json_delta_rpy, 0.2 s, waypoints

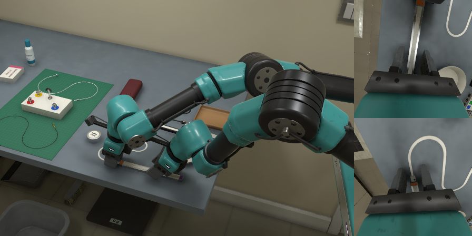R 847 17 836, 21 -2 -98, -13 -99 -1, 35. L 712 37 843, 58 -7 -81, -13 -99 0, 38. Camera 530 912 1754, 11 -77 -63, -98 -17 4

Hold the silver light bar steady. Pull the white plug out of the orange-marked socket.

{"right": {"position": {"x": -0.1, "y": 0.3, "z": 0.1}}, "left": {"position": {"x": 0.1, "y": 0.3, "z": 0.5}}}
